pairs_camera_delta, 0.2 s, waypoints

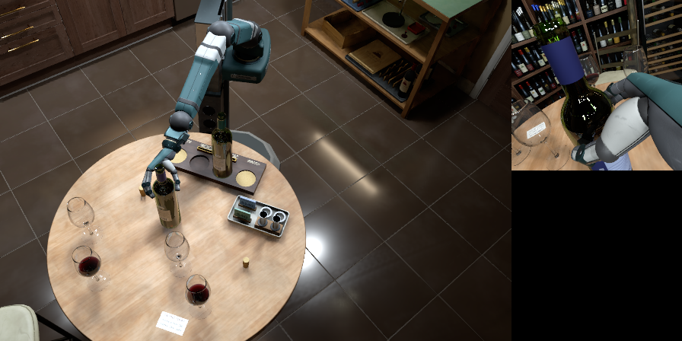R -296 66 1484, 27 96 -2, -94 26 -24, 68, tips 15 7 124, 21 89 126, 4 90 125. Base. Camera 1451, 4 -58 -81

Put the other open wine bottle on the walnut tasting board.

position x=+0 y=+0 z=+0 rotation rx=+0.0 ry=+0.0 rz=-0.1 grip=-19 thumb thumb_x=+2 thumb_y=+33 thumb_z=-5 index index_x=+0 index_y=-23 index_z=-2 middle middle_x=+0 middle_y=-14 middle_z=-2 | base forward=+0 left=+0 turn_left=+0.0
